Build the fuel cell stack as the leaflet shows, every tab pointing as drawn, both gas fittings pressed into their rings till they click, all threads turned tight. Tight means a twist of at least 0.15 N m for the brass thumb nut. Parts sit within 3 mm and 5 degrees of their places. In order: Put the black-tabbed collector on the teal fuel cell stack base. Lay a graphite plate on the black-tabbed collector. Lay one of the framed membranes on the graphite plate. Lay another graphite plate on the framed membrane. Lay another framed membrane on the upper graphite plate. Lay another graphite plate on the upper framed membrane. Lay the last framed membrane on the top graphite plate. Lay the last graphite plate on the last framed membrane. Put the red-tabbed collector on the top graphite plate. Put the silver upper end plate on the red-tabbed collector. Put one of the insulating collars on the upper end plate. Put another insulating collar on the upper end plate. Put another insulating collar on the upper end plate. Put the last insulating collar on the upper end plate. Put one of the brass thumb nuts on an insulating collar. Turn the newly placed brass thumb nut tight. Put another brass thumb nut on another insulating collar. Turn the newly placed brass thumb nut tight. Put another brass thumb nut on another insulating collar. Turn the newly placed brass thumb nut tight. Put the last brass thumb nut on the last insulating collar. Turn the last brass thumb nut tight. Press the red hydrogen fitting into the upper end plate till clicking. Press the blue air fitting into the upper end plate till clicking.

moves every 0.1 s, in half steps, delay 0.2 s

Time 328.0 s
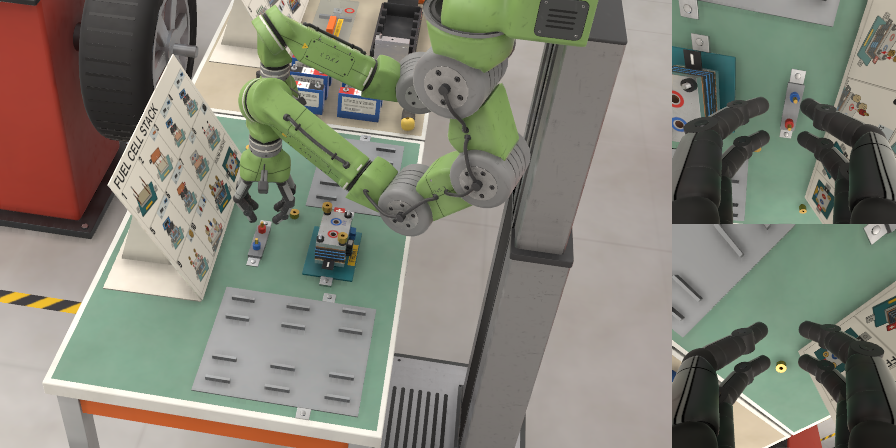C543 R480798646501600499418500443028t518478647i518522647m482522647r482478646e553756636 L482794582499600499400499496028t518522647i518478647m482478647r482522646e545755543

R456544593502564502500e474494520 L541506609504464499500e483502539
R464564563502548500500 L540522599504466499500
R475552522502528500500 L530550573502476500500
R483526490502512502500 L518574540502486500500
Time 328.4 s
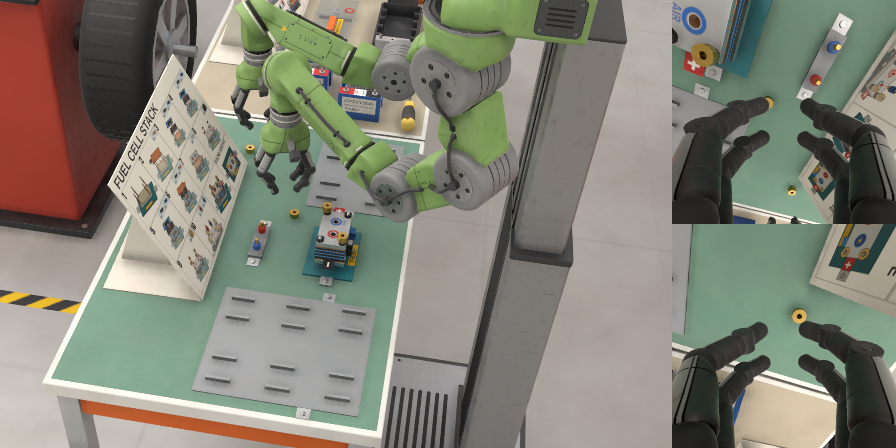C543 R471807665501600499401501485028t518478647i518522647m482522646r482478646e543756643 L491796604499600499404499472028t518522647i518478647m482478647r482522646e542755551

R491506479 L508570517
L505546505504496499500
L502522500
hold
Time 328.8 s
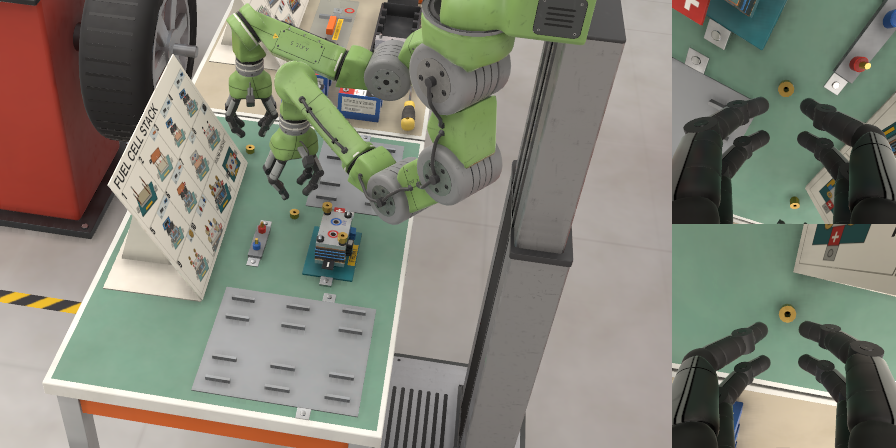C543 R468810664501600500400501490028t518478647i518522647m482522646r482478646e542756643 L493809610500600499406500465028t518522647i518478647m482478647r482522646e542760552

hold
hold
hold
hold
